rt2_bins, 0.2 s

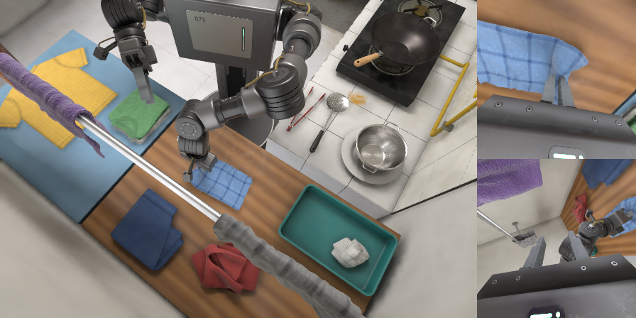R 502 -80 1173, 79 44 -42, -37 -20 -91, 45. L 530 17 827, -1 -2 -100, -29 -96 2, 8. Base. Camera 841 224 1751, -37 -9 -93, -22 98 -1

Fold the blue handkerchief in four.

0 128 128 128 128 128 128 151 130 136 136 119 131 130 245 128 128 128
